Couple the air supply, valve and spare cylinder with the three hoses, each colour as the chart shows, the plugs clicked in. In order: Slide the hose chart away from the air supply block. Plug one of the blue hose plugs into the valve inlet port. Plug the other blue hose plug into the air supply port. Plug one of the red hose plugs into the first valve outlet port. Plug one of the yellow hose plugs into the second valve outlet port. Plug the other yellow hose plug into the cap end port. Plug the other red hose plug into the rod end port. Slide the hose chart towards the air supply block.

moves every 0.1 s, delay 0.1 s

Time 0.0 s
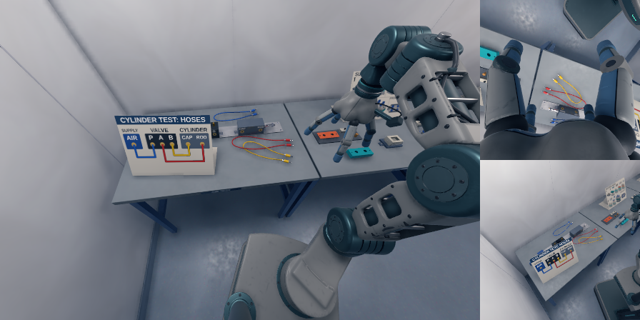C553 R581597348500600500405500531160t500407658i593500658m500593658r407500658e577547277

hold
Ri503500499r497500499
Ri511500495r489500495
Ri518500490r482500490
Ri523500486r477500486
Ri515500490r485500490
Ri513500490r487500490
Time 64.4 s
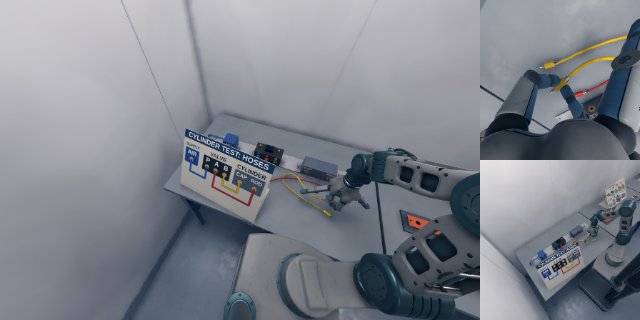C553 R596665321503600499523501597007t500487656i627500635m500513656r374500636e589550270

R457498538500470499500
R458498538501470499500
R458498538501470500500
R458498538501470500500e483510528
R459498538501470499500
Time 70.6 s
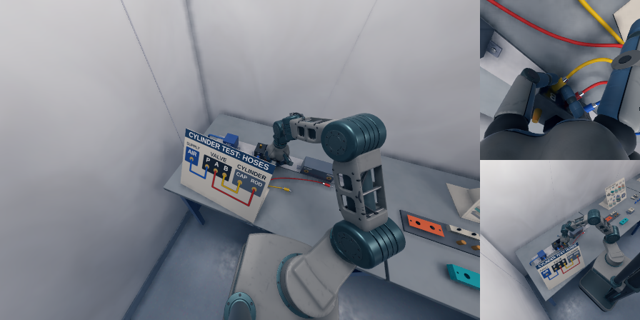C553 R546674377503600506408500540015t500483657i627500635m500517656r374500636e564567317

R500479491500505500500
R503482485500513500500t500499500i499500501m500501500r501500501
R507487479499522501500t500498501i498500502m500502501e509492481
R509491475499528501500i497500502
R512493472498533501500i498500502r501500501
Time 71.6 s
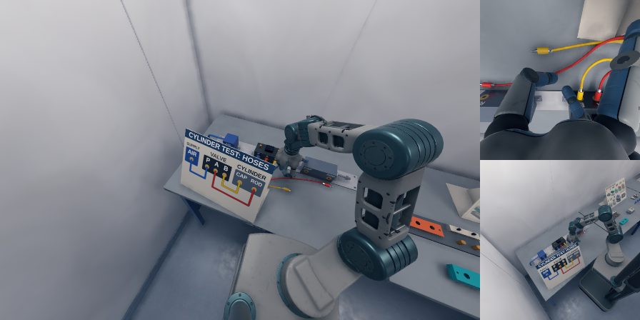C553 R554664355503600502469499595019t500481657i625500638m500519657r375500638e572557299

R514507476499532502500
R510506480500526502500
R506504484500520501500
R504503488499514501500
R502502494500508501500
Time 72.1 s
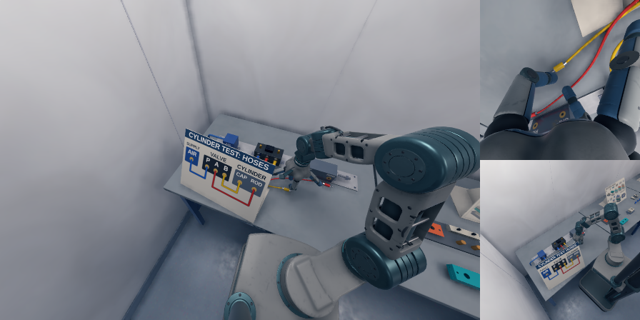C553 R560667344501600500522499598020t500481657i625500638m500519657r376500638e576555291

R501501498500503500500
hold
hold
hold
hold
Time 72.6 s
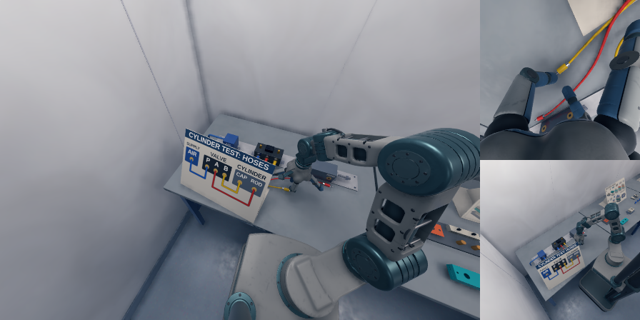C553 R560668342500600500529500596020t500481657i625500638m500519657r376500638e577554290

R498507500500503500500
R496515501500505500500
R495524501500506500500
R495528501500507501500e494513517
R496527500e495514515
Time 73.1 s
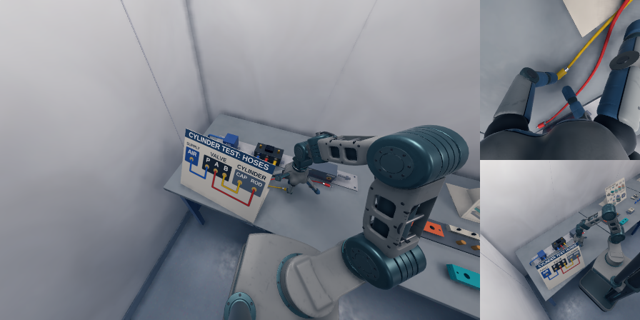C553 R559675342500600500536500593020t500481657i625500638m500519657r376500638e575556295

R498521500e496511512
R500512500e498506508
R500505500e499502504
Re498502499
R500502500
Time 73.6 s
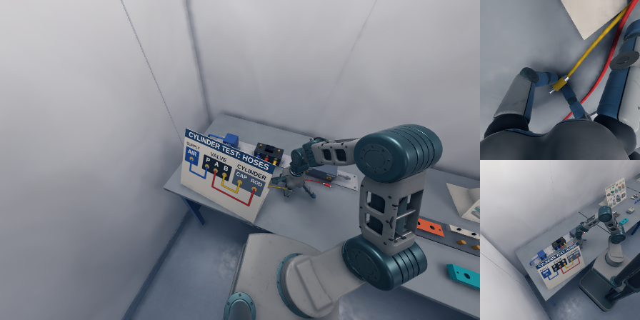C553 R558682343499600500539500592019t500481657i625500638m500519657r376500638e573560300

hold
Rt500500501
Rm500501501
Rt500504501m500496501
Rt500505500
Rt500505500m500495500
Rt500506500m500495500
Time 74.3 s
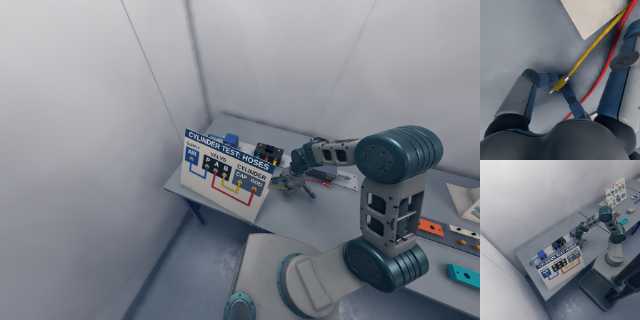C553 R558682343499600500538500592014t500484658i625500638m500517658r376500638e573561300

Rt500506497i499500501m500490495r501500501
Rt500517489i496500503m500474483r504500503
Rt500526481i493500506m500460468r507500506
Rt500528479i493500506m500459465r507500506
Ri493500505m500459466r507500505
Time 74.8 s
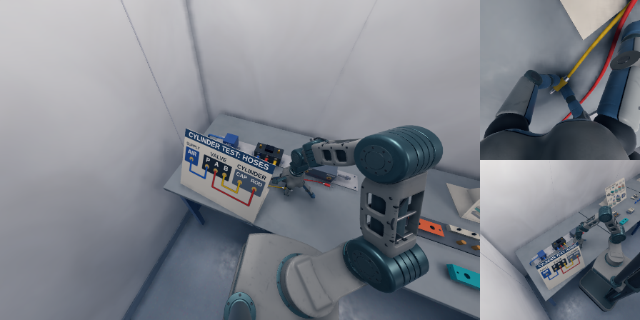C553 R558682343499600500539500592008t500487657i621500641m500514657r379500641e573561300

Rt500527481i493500505r507500505
Ri493500505r507500505
Rt500527481i493500505r507500505
Ri493500505r507500505
Ri493500504r507500504
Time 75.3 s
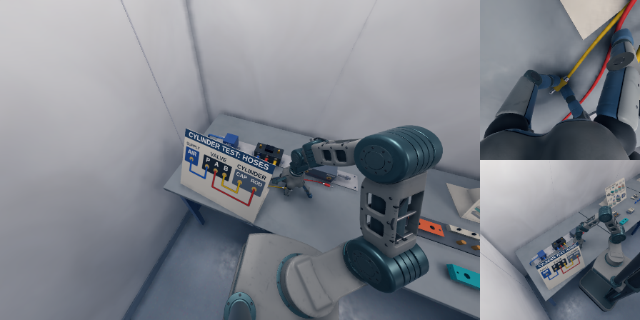C553 R558682343500600501538500592007t500488656i611500648m500514657r389500649e573561300

Rt500526483i511500491r489500492
hold
Ri515500489r486500490
Ri511500491r490500491
Rr492500493
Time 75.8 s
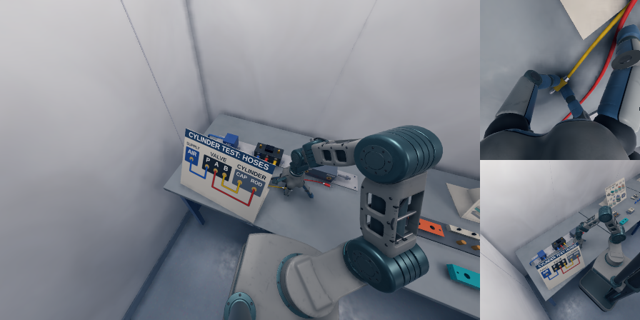C553 R558682343499600501538500592007t500487656i619500642m500514657r382500643e573561300

Rr494500494
Rr496500496
hold
hold
hold
R502488498
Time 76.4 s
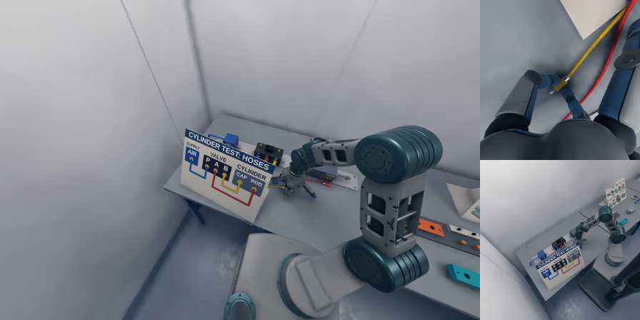C553 R558682343499600501538500592007t500487656i626500636m500514657r373500635e573561300

R507474497499499500500
R521466493499498500500
R536468489499496500500
R547478486499495500500
R553488483500495499500
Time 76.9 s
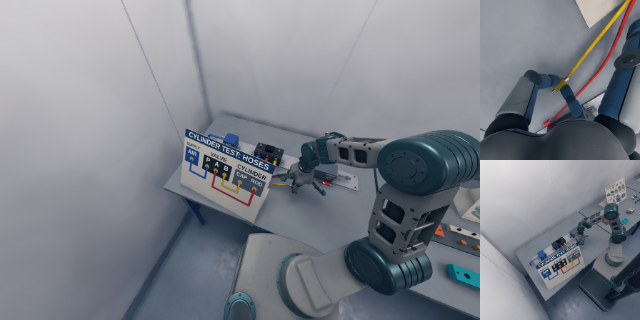C553 R566670340499600500535500594007t500487656i626500636m500513657r373500635e579555289

R556494483500495499500
R556496483499495499500
R551498485499495499500
R544499487499495499500
R534498492500491499500
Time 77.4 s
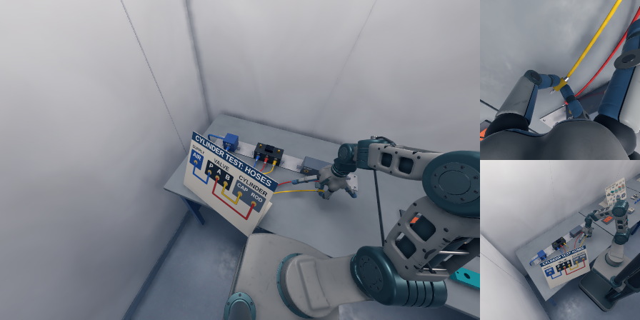C553 R594666331500600499526500597007t500487656i626500636m500513657r373500635e590553278

R522498499500485499500
R504497509500477498500
R487497519500471498500
R477497524500466498500
R475497525500464497500
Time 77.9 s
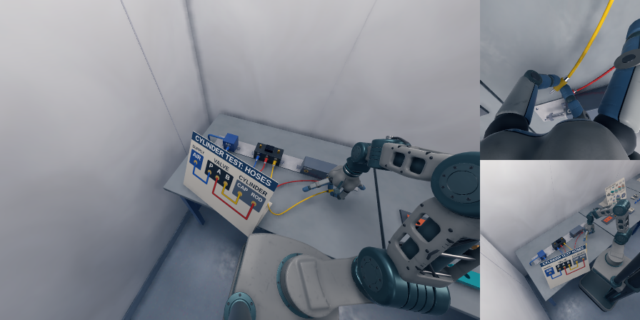C553 R602665333502600500493500600007t500487656i626500636m500513657r373500635e592553279

R475498525501464497500
R475499525501464498500e490505513
R475501525501464499500
R477504524501465499500
R481511523502469499500
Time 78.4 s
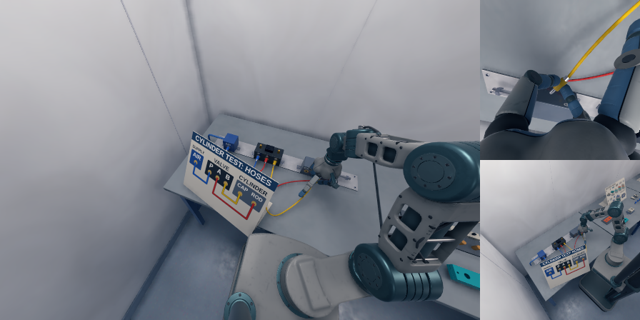C553 R589664346505600503433501574007t500487656i626500636m500513657r373500635e586555287

R486517519501475499500
R492518514501482500500
R496515510501488500500
R499509505501494500500
hold
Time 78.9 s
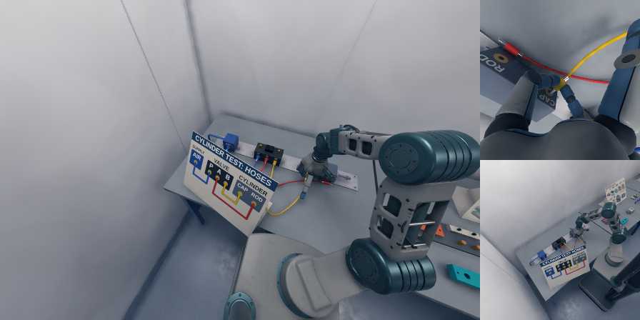C553 R583672355504600506409501540007t500487656i626500636m500513657r373500635e584559297

hold
hold
hold
hold
R501505502
R502509505
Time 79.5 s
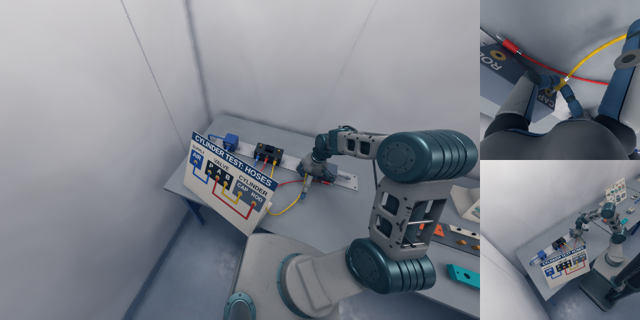C553 R582673356504600507408501539007t500487656i626500636m500513657r373500635e584560297

R502507507
R501502506
R501499504
R501497504
R502497505
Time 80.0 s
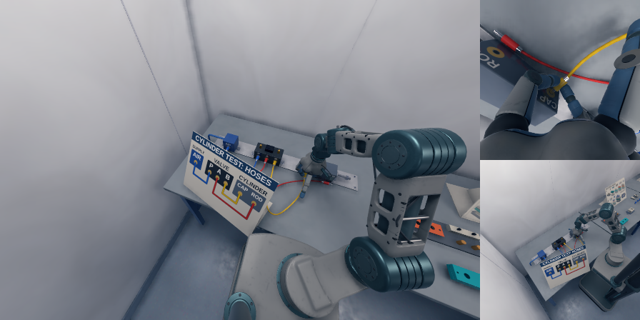C553 R583675358504600507408501539007t500487656i626500636m500513657r373500635e584561300

R502497506
R502497507
R503497508
R502498507501500500500
hold
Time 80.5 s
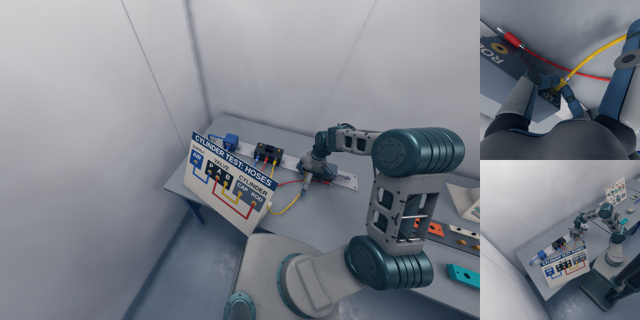C553 R584674360503600506408501539007t500487656i626500636m500513657r373500635e584562301

hold
R502499506
R503499509
R504499512
R505499514
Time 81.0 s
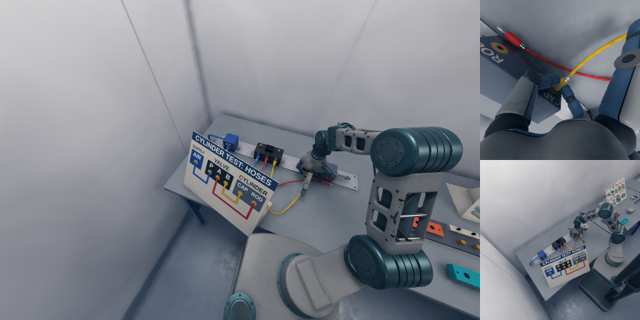C553 R584674360503600505408501539007t500487656i626500636m500513657r373500635e584562303

R506500515
R506500515
hold
R504500512
hold
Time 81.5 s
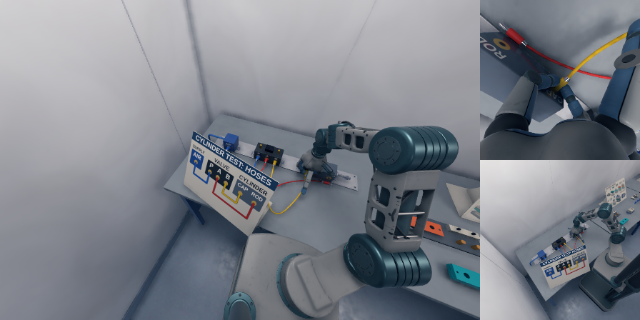C553 R585674362503600504408501538007t500487656i626500636m500513657r373500635e585563304

hold
R502500507
R501500502
R500500499
R499500497
hold
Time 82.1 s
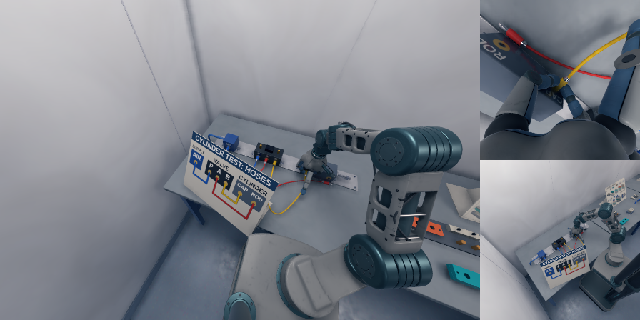C553 R585674361503600506408501539007t500487656i626500636m500514657r373500635e584562302

R499500498
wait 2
Rt500514493m500477486
Rt500501500m500501500
Rt500498500m500502500
Rt500497499m500503499
hold
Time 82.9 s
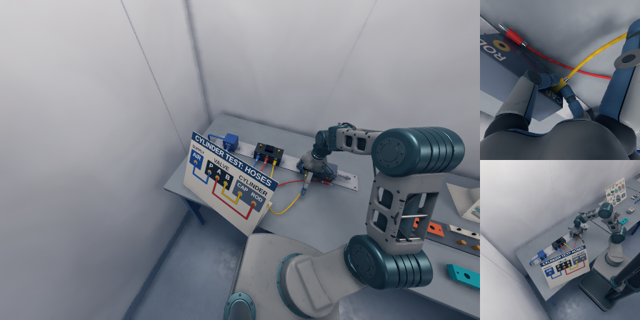C553 R585674361504600507408501539011t500486657i626500636m500516657r373500635e584562301

Rm500501500
hold
Rt500499501i499500501m500501501r501500501
R500500501t500498501r502500502
Rt500498501m500501500
R500493499i499500501m500501500r502500502
R500481495500499501500i499500501
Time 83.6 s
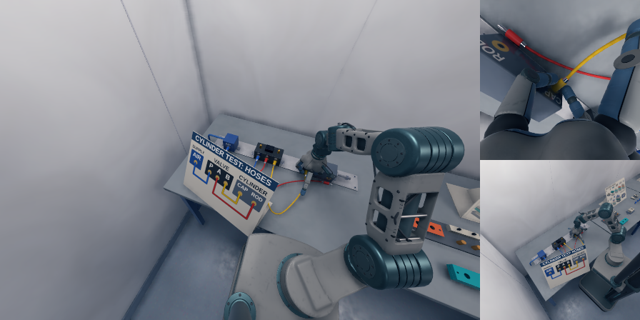C553 R584674361504600507408501539017t500482657i625500637m500518657r374500636e584562302

R502474482498496501500
R506475464495491502500
R509480451493487502500t500499500
R511484443491484502500
R510493443489484502500
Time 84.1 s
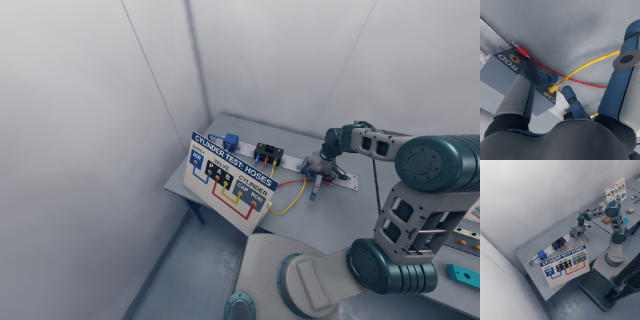C553 R586663347501600502404500528019t500481657i624500638m500519657r375500638e586555288

R509504449488486502500
R508517463488489502500e505506499
R506528481490493501500e503512519
R504533495492496500500e501514530
R502532504
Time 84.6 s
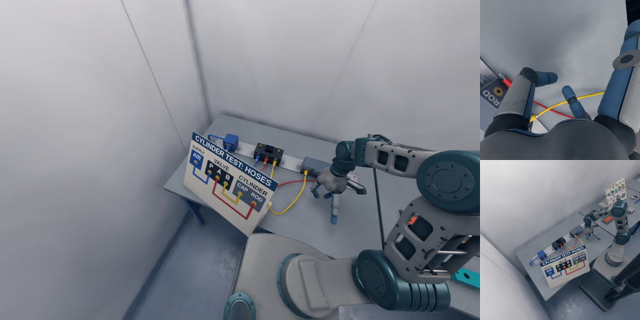C553 R590667325499599484400500506019t500481657i624500638m500519657r376500638e589555283

R501527505
R501522502
R500515502500500500500
R500507501
R501501495500498500500
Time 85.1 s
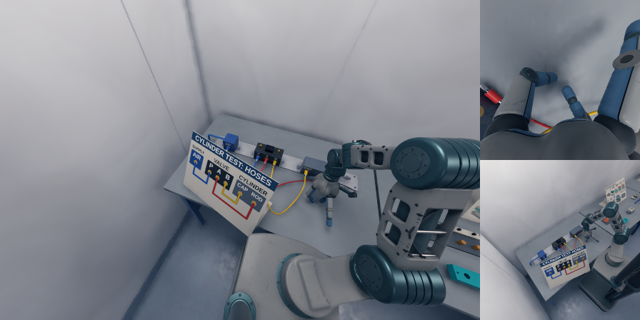C553 R591680326499598480400500504019t500481657i624500638m500519657r375500638e589561294

R503500486500495500500
R505500478500491500500r501500501
R507500473500488500500
R508500470500487500500
R508500469500487500500
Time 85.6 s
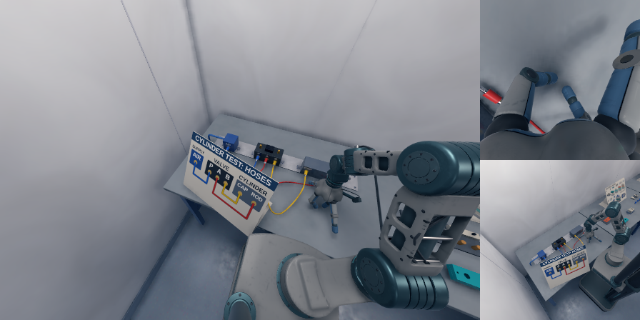C553 R593681318502598480400500492019t500481657i624500638m500519657r375500637e589559289

R508500469500487500500r501500501
R508499470500487500500
R507498475499489500500
R505496485499493500500
R503492496
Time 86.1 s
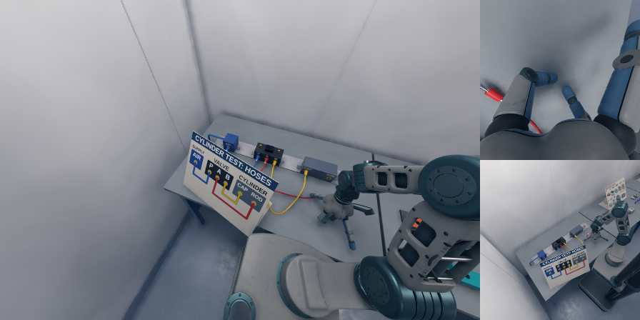C553 R597681303506598481405500470019t500481657i624500638m500519657r376500638e590555278

R503486503500501500500
R503483506501507500500
R501484505502514500500
R499483504504522501500
R499479505505530501500
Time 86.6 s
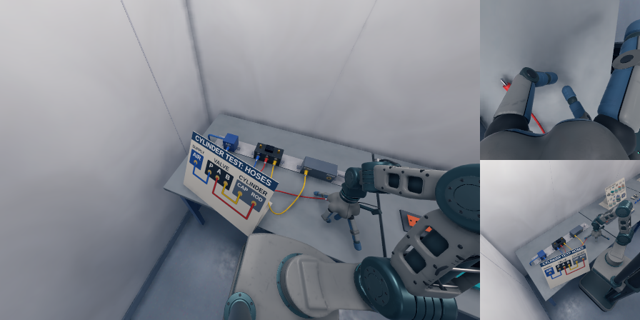C553 R598674303504598482403500477019t500481657i624500638m500519657r376500638e590552272

R503479507505535500500
R507486510504537500500
R511493513503538500500
R514496514502539499500
R515497515502539498500e506504501
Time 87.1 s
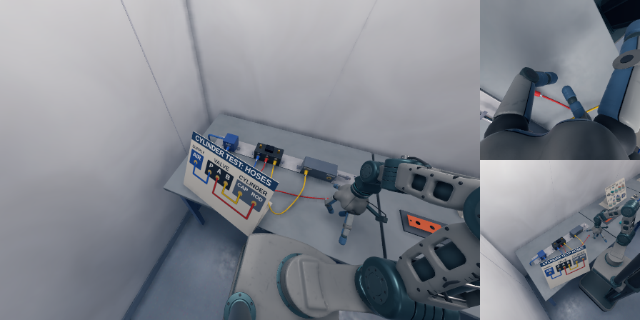C553 R601666308496599491408500538019t500481657i624500638m500519657r376500638e592550264

R515497515503539498500
R514497514502539498500
R514497515502539498500
R514497515502538497500
R514497514501538497500
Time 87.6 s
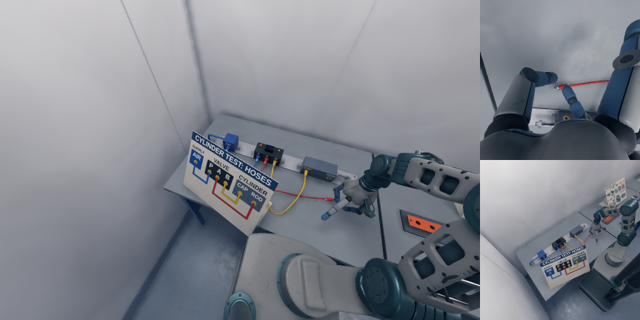C553 R608664316495600497456500590019t500481657i624500638m500519657r376500638e595551266

R512497513501535498500
R511498512500530498500
R509498508500523498500
R506498506500516498500
R503499504500510499500
